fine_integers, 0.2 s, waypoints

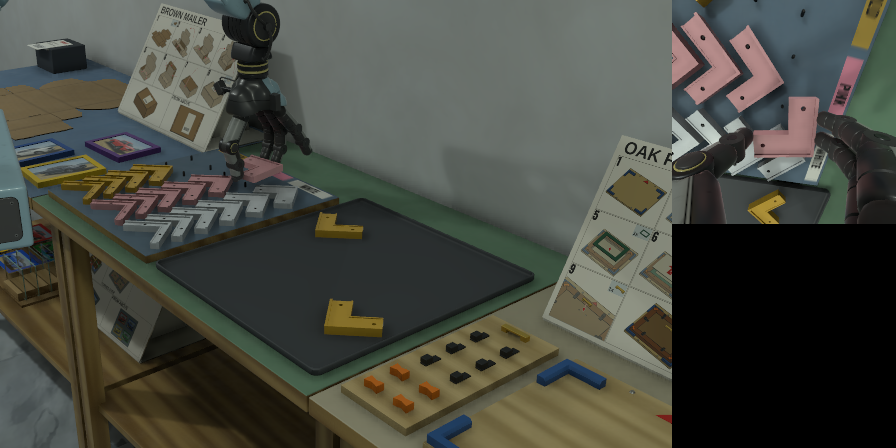R 641 445 76, 2 2 -100, 90 44 3, 82, tips 0 -53 176, 30 50 178, 0 51 178, -30 112 167. Base. Camera 117 -1204 693, 36 85 -40, 92 -39 1
64077,44518,7612,16536,26626,427,8162,0,-5345,17578,3034,5021,17804,0,5146,17842,-3034,11224,16669,0,0,0

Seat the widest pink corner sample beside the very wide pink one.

64024,46894,7382,13048,28511,564,6622,0,-4985,17571,3034,4800,17805,0,4826,17841,-3034,11281,16618,5,4,-2
